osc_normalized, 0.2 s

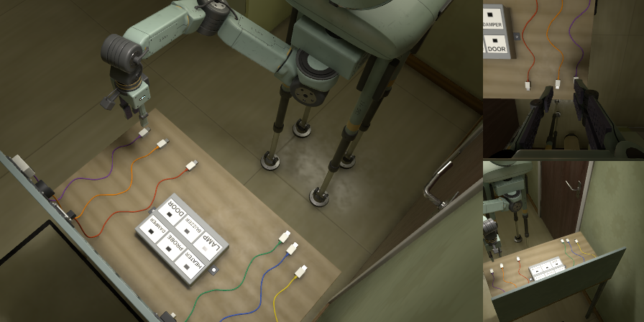R 661 -283 191, 5 1 -100, -6 -100 -1, 36. Camera 1004 316 1250, -35 -25 -90, -63 77 3

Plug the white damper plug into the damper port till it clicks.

[0.022, -0.136, -0.262, 0.017, 0.215, 0.004, 0.39]
